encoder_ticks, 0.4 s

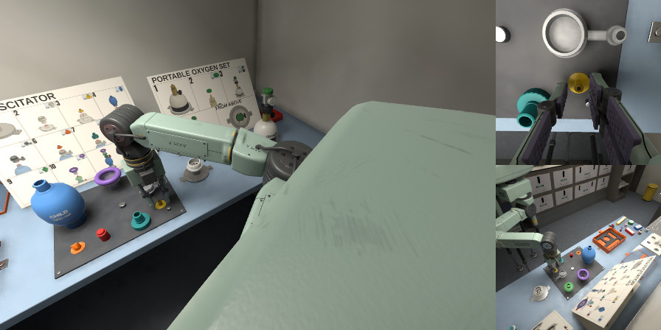R joints 83 96 -82 106 -82 96 43, 645 -236 37, 1 0 -100, -33 -94 -1, 28. Torso joints 585. Base. Camera 204 -69 515, 43 -61 -67, -82 -57 0
2994,3137,1119,3259,1114,3140,2542,28,585,0,0,2048

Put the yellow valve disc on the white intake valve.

2994,3134,1114,3260,1110,3136,2542,6,585,0,0,2048
